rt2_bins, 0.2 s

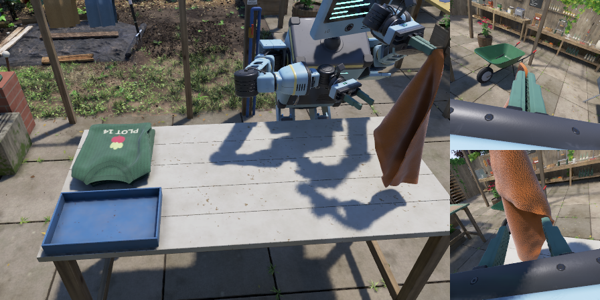R 560 4 1103, 89 45 -8, 45 -89 0, 50. L 687 88 1359, 89 43 -14, 44 -90 0, 3. Base. Camera 1657 -567 1798, -78 5 -63, 7 100 0

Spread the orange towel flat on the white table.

0 134 118 120 128 128 137 132 128 128 128 128 128 128 254 128 128 128
